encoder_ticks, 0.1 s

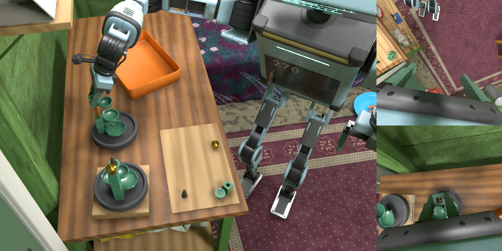R joints 140 71 -111 92 -106 77 63, 562 -542 1000, 34 -29 -89, -65 -76 0, 25. L joints -8 133 54 108 125 -88 49, 440 263 1124, 0 0 -100, 0 100 0, 110. Torso joints 406. Base. Camera 1113 160 1880, -54 -33 -77, -52 85 0
3637,2857,784,3099,839,2930,2767,25,1954,3562,2658,3281,3472,1052,2604,110,406,0,0,2048

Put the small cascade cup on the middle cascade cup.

3626,2858,782,3100,834,2918,2772,0,1954,3563,2657,3280,3472,1052,2604,110,406,0,0,2048
